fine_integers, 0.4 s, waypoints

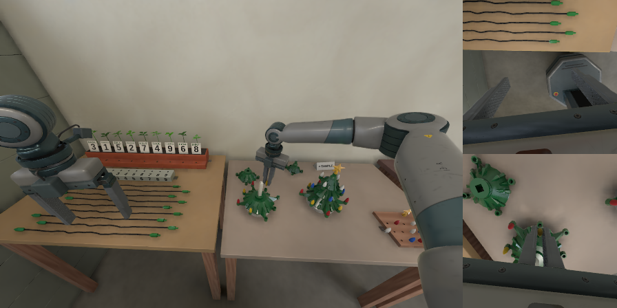R 642 -244 841, 0 0 -100, -67 -75 0, 12. L 416 301 1014, 0 0 -100, 0 -100 0, 128. Base. Camera 143 -10 1373, 81 -10 -58, -12 -99 0
64250,-24385,84052,-29315,11176,2,1164,41607,30145,101383,-31413,-18,38,12800,0,0,0

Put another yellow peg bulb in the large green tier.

64322,-24380,82667,-29321,11175,7,1064,41598,30144,101388,-31402,-17,34,12800,-3,7,2
